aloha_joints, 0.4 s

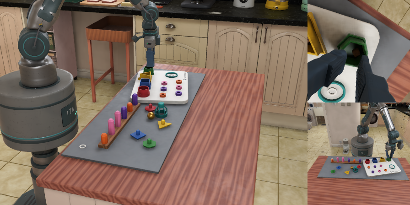R joints -29 26 111 10 40 13, 463 276 79, -2 12 -99, -16 98 12, 20. Torso joints 164. Base. Camera 858 -1307 669, -21 87 -44, 97 23 0
[-0.512, 0.459, 1.941, 0.177, 0.701, 0.219, 0.23, 0.164, 0.000, 0.000, 0.000]

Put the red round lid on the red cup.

[-0.405, 0.412, 1.958, 0.144, 0.751, 0.189, 0.28, 0.164, 0.000, 0.000, 0.000]
